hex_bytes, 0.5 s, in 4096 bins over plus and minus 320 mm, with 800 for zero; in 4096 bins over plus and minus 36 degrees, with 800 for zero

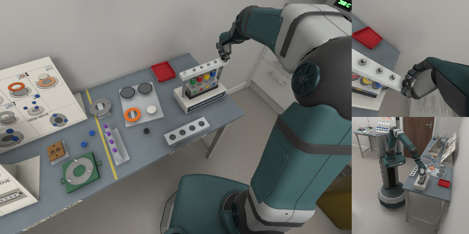R 212 455 595, 16 99 3, -18 0 98, 24, tips 15 27 125, 24 65 126, 6 66 126. Base. Camera 1462, 0 85 53, 100 0 0

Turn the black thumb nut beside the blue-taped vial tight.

800800800800800800F2B8068887CE7F67C47E87FC7BC7E6800800800
